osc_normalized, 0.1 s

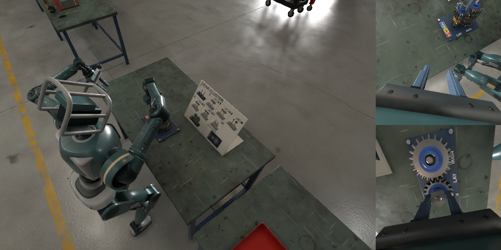R 490 109 153, 0 0 -100, -99 16 0, 36. L 340 410 240, 30 -39 -87, -78 -62 1, 43. Base. Camera -49 -708 1213, 44 42 -80, 68 -73 -1

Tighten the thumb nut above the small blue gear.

[0.000, 0.000, 0.000, 0.000, 0.000, 0.000, 1.00, 0.000, 0.000, 0.000, 0.000, 0.000, 0.000, 0.22, 0.000, 0.000, 0.000]
